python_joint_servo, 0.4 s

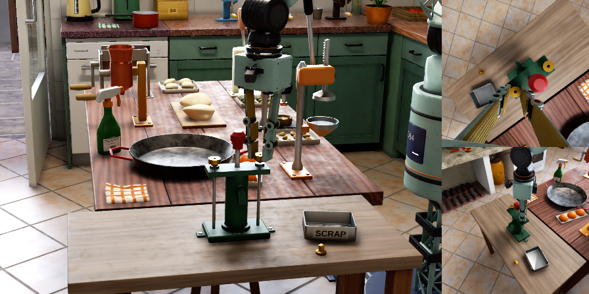R joints -31 44 91 0 45 -14, 763 434 984, 0 0 -100, 70 -71 0, 29. Torso joints 160. Camera 1190 2127 1562, -18 -93 -31, -98 18 1
arm.servo_j([-0.533, 0.772, 1.583, 0.005, 0.783, -0.253])
arm.gripper.move(0.029)
torso.move(0.160)

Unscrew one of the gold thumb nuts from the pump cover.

arm.servo_j([-0.534, 0.772, 1.584, 0.002, 0.782, 0.210])
arm.gripper.move(0.042)
